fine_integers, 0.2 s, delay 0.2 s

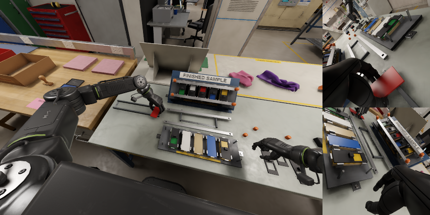R 350 -359 941, -1 0 -100, 81 58 0, 14, tips 13 21 104, 13 58 105, 6 36 62, -8 34 55, -18 33 50. L 499 131 898, 0 0 -100, 14 99 0, 37, tips 12 -14 105, 20 -63 105, 5 -64 105, -8 -33 55, -18 -33 50. Base. Camera 126 16 1426, 60 14 -79, 22 -97 0
34963,-35935,94125,-14317,-27888,-2,1355,1273,2106,10425,1252,5796,10542,554,3646,6191,-809,3359,5510,-1812,3316,4990,49918,13056,89834,2273,31310,-58,3710,1231,-1394,10462,1988,-6342,10512,534,-6385,10504,-828,-3341,5495,-1808,-3322,4960,0,0,0

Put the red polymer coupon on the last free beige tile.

35273,-43004,93678,-21361,-23099,-2,1299,1277,2115,10425,1223,5703,10536,550,3656,6212,-810,3374,5446,-1801,3317,5000,49937,13040,90279,2273,31312,-59,1208,1347,-2998,10143,1872,-5423,10410,544,-5438,10310,-827,-3340,5192,-1715,-3424,4646,5,9,-1
